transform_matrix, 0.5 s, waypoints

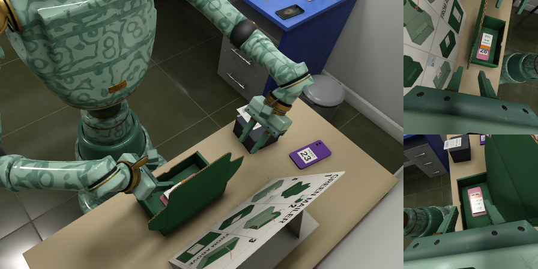R 457 -62 975, 0 69 -72, 100 -1 0, 60. L 536 171 1014, 1 -50 -87, -100 -1 0, 36. Base. Camera 820 -301 1761, -41 42 -81, 63 77 8
right matrix: 0.007 1.000 0.000 0.457 0.723 -0.005 0.690 -0.062 0.690 -0.005 -0.723 0.975; gripper: 0.060
left matrix: 0.011 -1.000 0.007 0.536 -0.868 -0.013 -0.497 0.171 0.497 0.000 -0.868 1.014; gripper: 0.036
base: 0.000 0.000 0.000

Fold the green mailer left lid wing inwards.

right matrix: 0.010 1.000 -0.009 0.474 0.722 -0.001 0.691 -0.082 0.691 -0.013 -0.722 1.065; gripper: 0.036
left matrix: 0.011 -1.000 0.007 0.536 -0.868 -0.013 -0.496 0.171 0.496 0.000 -0.868 1.014
